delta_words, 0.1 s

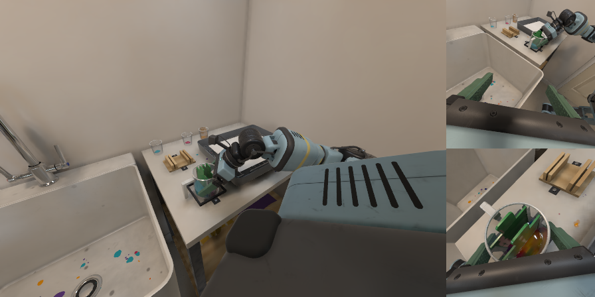R -60 364 378, -68 74 4, 6 1 100, 101. L -308 240 4, 34 50 80, 92 -1 -39, 110. Base. Head -58 32. Camera 405, 0 52 85, 100 0 0

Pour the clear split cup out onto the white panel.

R up 1 close 20 L right 0 E501500
